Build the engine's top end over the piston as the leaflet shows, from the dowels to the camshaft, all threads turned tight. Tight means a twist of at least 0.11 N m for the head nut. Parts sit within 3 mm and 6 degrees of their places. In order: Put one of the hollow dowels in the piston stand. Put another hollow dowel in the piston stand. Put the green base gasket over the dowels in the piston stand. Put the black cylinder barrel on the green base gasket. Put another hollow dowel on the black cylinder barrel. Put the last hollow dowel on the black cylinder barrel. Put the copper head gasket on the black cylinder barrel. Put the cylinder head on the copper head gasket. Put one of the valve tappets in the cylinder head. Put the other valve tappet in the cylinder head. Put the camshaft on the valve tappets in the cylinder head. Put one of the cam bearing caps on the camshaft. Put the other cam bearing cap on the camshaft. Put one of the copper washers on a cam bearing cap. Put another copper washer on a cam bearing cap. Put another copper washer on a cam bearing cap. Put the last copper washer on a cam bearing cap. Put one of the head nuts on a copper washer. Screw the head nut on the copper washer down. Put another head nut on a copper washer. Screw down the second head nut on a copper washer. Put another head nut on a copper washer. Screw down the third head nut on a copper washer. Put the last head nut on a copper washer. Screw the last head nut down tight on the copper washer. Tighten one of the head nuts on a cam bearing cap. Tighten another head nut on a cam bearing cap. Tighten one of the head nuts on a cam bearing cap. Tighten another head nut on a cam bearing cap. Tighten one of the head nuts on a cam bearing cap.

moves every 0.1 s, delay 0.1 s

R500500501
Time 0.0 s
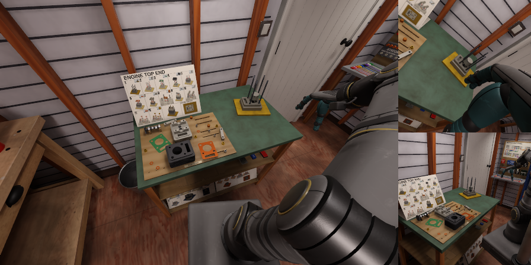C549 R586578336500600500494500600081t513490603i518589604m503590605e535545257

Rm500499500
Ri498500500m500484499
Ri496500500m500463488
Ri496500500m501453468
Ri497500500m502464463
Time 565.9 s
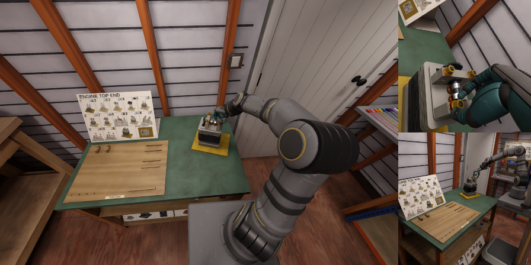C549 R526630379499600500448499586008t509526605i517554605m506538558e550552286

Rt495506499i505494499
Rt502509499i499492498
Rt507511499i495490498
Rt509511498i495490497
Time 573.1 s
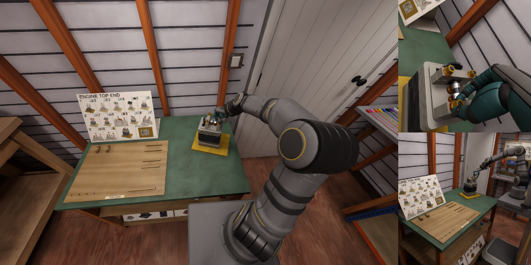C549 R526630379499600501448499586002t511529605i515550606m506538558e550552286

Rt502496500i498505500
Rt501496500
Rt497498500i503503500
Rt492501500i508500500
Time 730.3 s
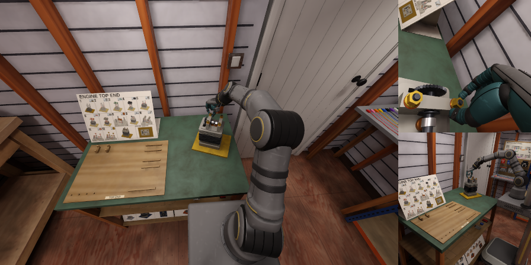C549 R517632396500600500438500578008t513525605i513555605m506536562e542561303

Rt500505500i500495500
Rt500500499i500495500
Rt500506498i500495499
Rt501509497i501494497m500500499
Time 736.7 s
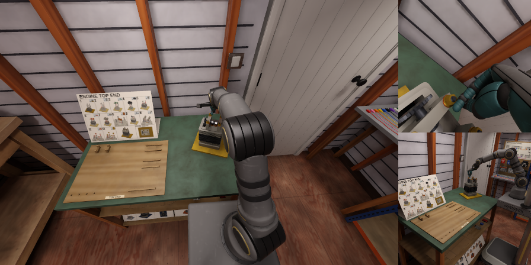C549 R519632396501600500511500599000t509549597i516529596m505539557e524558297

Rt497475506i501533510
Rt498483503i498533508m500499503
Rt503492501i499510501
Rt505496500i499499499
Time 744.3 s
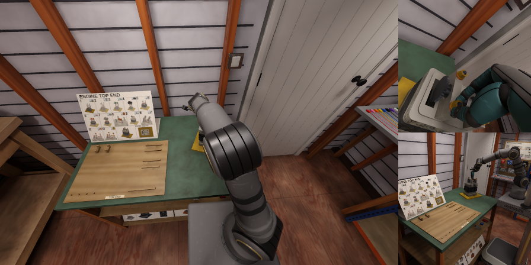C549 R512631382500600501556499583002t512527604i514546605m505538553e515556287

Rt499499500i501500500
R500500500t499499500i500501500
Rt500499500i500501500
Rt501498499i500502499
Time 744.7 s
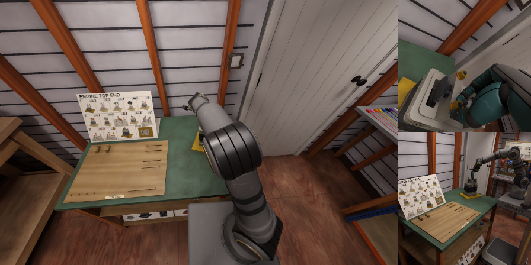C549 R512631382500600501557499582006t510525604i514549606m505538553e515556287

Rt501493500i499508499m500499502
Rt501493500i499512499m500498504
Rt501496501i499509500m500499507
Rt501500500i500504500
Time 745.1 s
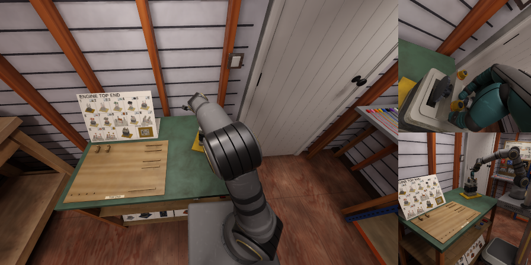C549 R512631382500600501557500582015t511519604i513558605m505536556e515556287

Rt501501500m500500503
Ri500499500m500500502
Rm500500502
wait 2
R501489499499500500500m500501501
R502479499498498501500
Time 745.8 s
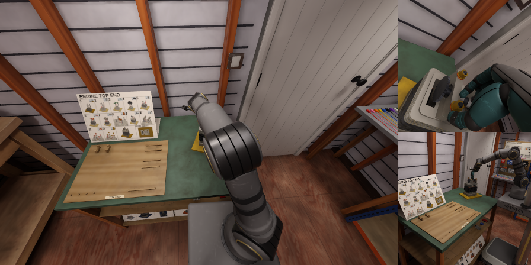C549 R512631382500600501557500582015t512520604i513559605m505536561e515556287

R503476503494490503500
R504481509489479505500
R505488514485469506500
R505493517485463505500
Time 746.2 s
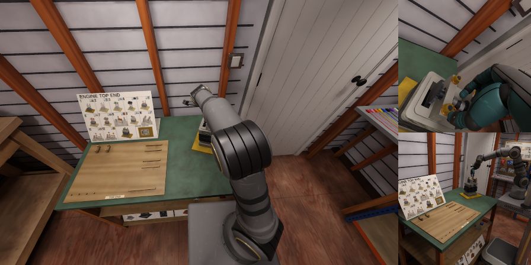C549 R514622380498600494547506588016t512520604i513559605m505537562e521551285

R504497517491458503500
R504499517499456502500
R504501515505455501500
R505501515509456502500
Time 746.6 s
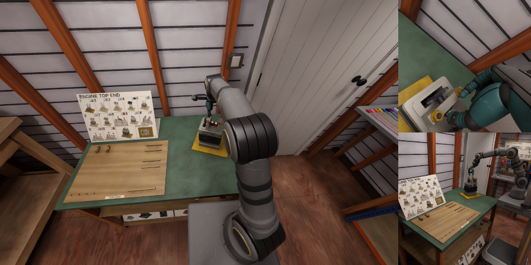C549 R514623388500598480502520598016t512520604i513559605m505537562e525556295

R505503514511457503500
R506504513511459505500
R505505512509464505500
R504506510507470504500
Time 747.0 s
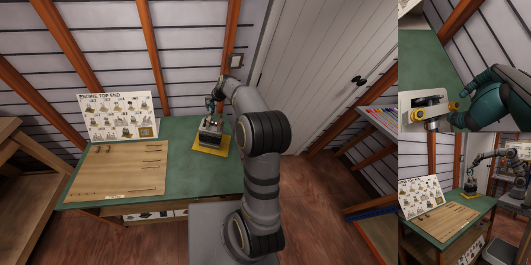C549 R515624393504600493452508588016t512520604i513559605m505537562e534557299

R502511506504481502500
R502516503
R501517501
R501515500
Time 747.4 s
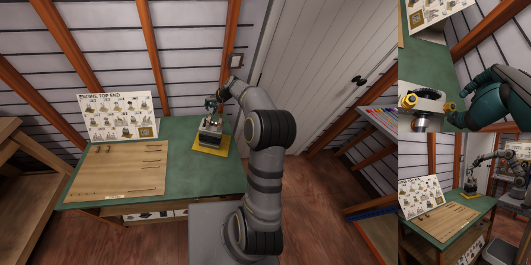C549 R516627396501600500430501572016t512520604i513559605m505537562e538561303

R500509499
hold
R500501500
hold
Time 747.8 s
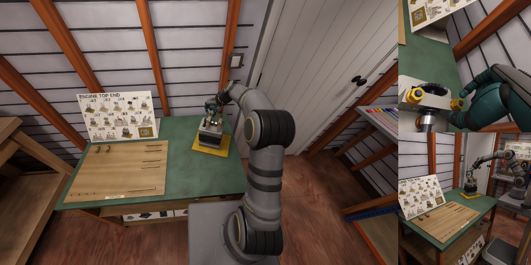C549 R516632396501600500430501572016t512520604i513559605m505537562e539561304

hold
Rt501505500i500496500
hold
Rt500504500i500495500
Rt500504500i500495500
Ri500495500
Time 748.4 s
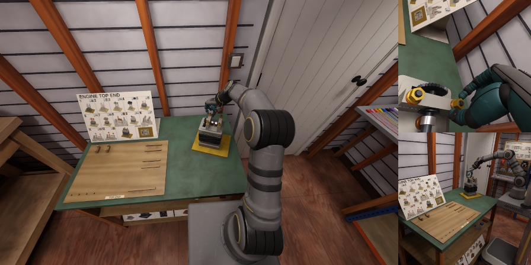C549 R516632396501600500430501572009t513524604i513555605m505537562e539561304

Rt500504500i500495500
Rt500504500i501495500
R501500500t500504500i500500499
Rt500505499i501493498
Rt501516494i503482493m500500498
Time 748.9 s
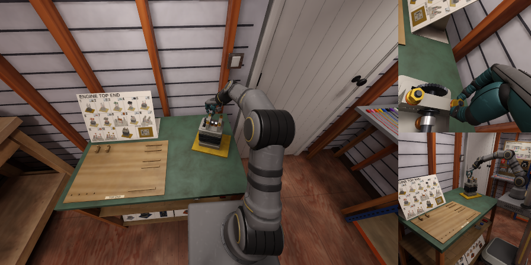C549 R516632396501600500430501572004t513528605i513551605m505537562e539561304

Rt503525488i505473487m500500497
Rt504527486i506471484
R501500500500503501500t503528486m500500497
R501500500500510501500
R502500500500516501500m500500497
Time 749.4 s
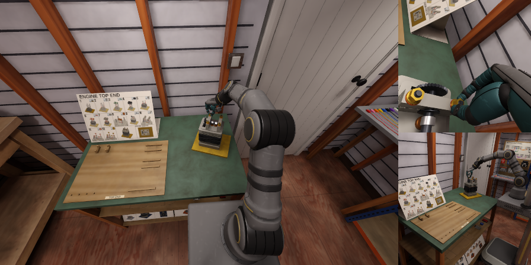C549 R516632396501600500432501573001t513530604i513549605m505537559e539561304

R502500500500519501500
R502500500500520501500
R502500500500520500500t506528486i506472485m500500498
R502500500500520500500
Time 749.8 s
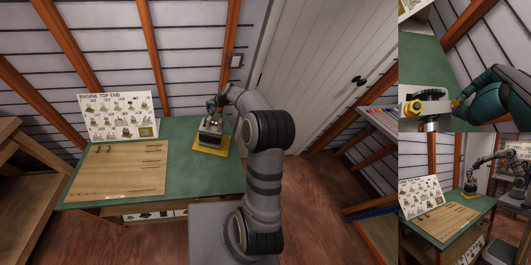C549 R517628394499600500449500586000t510530604i514549605m505537556e539556299

R503500500500520499500
R503500500500517500500t509528486m500500498
hold
hold
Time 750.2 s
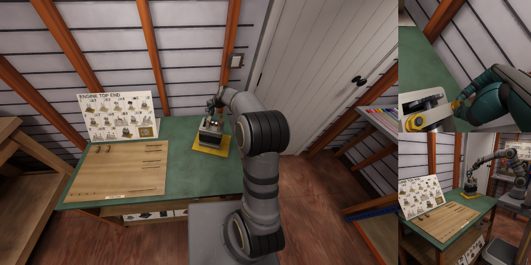C549 R517628393499600500469500595000t508530603i514548605m505537554e534554296

hold
R503500500500501499500t512528486m500501499
hold
hold
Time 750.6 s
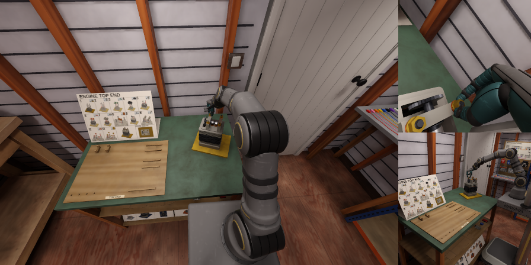C549 R517628394499600500471500596000t508530604i514548605m505538553e534554296

hold
Rt513528486i505474486
hold
Rt514528485
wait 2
R503500500499507500500
R503500500499512500500
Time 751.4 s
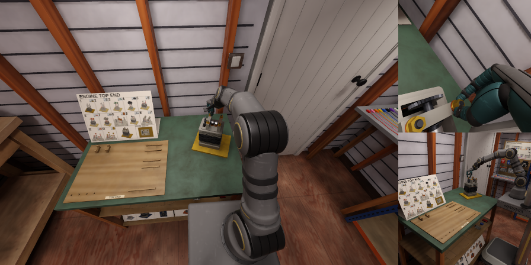C549 R517628394500600500471500596000t509530603i514548605m505538553e533554296

R503500500500512500500t515528485
hold
hold
hold
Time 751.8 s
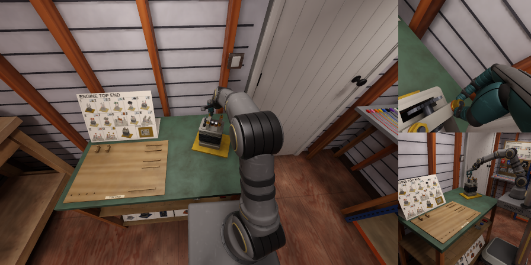C549 R517628394499600500482499598000t508530603i514548605m505538553e531554295

Rt516529485
hold
hold
Rt517529484
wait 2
R501500500500500500500
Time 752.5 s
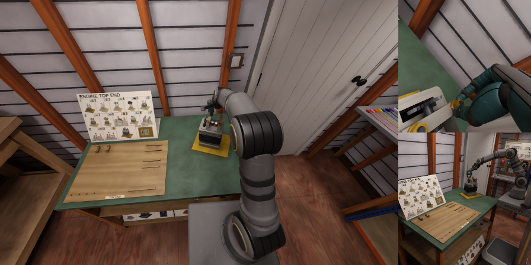C549 R517628394499600500482499598001t509530603i514548605m505538553e530554295

hold
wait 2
R501500500500500500500
hold
hold
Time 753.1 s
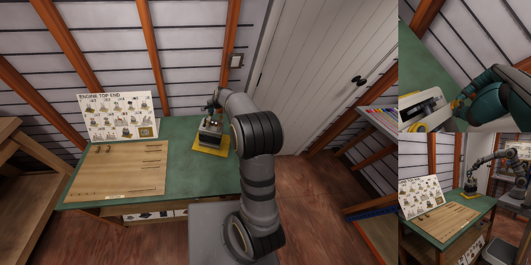C549 R516632396499600501482499598001t509530604i514548605m505538553e529557297

hold
Rt512522491i503480491
Rt504507498i500494498
Rt500499500i500501500
Rt501499500
Rt501498500i500502500
Rt501498500i500502500
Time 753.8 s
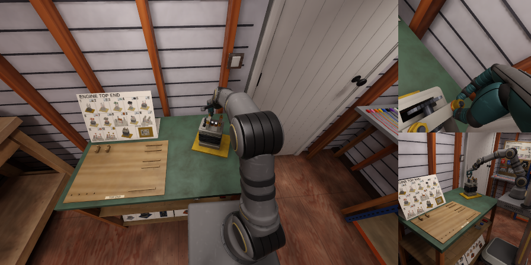C549 R516632396499600501482499598004t508528604i514551605m505538553e529557297

Rt502494500i500506500m500500502
Rt503492500i499509499m500499505
Rt503494501i499507500m500498506
Ri499503500m500499506
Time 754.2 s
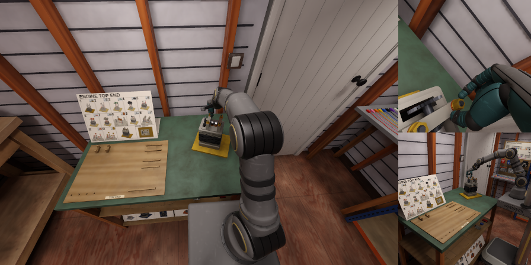C549 R516632396499600501482499598014t510521604i514558605m505537556e528557297

Rm500500505
Rt501500500m500500503
hold
Rm500500501
Rt502501500
hold
R501498500t501496500i500503500
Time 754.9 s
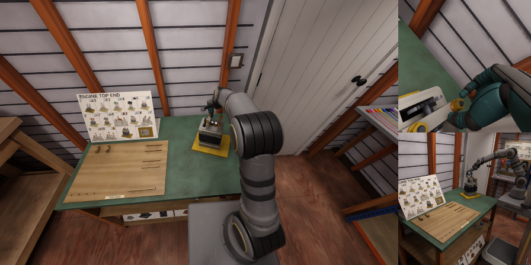C549 R516632396499600501482499598016t513520605i513559605m505537562e528557297

R502491500499501500500i500504500
R503482499
R503475495
R503473488
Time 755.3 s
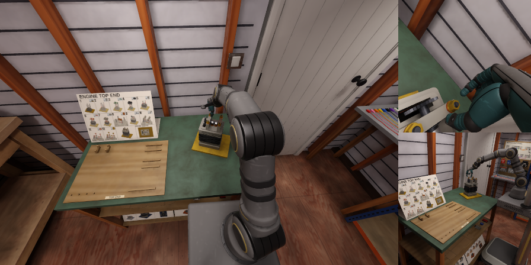C549 R516628396499600500483500599021t513516605i513563605m505537562e528557296

R505473475
R507475463
R508478456
R508482456
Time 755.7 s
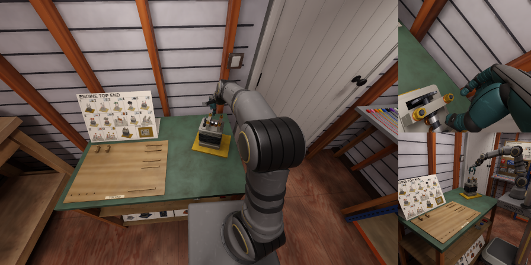C549 R518619386499600500483500599022t513516605i513563605m505537562e531552288

R507487464
R505491474
R503495486
hold
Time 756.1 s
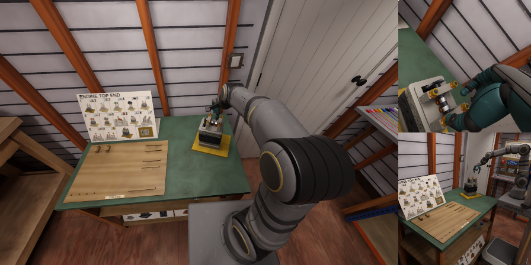C549 R520614374499600500483500599022t513516605i513563605m505537562e536548274

hold
hold
hold
hold
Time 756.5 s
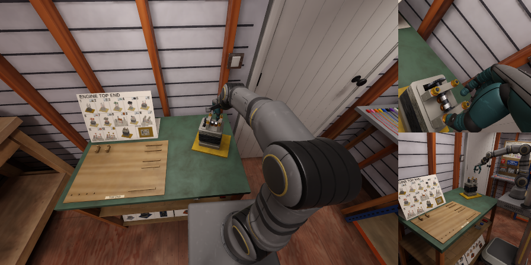C549 R520614374499600500483500599022t513516605i513563605m505537562e536548273

hold
R501500501
hold
hold
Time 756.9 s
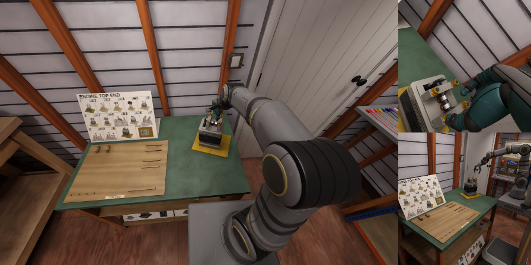C549 R520614374499600500483500599022t513516605i513563605m505537562e536548273

done
